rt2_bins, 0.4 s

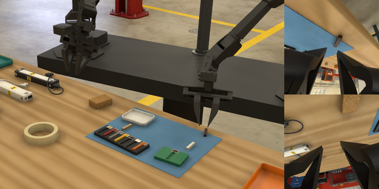R 425 -257 123, 41 -8 -91, 23 97 2, 40. L 414 207 38, 63 14 -76, -21 98 0, 24. Camera 1523 501 657, -82 -37 -43, -43 90 3

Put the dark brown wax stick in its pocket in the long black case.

0 128 128 128 128 128 128 102 126 131 124 127 128 128 163
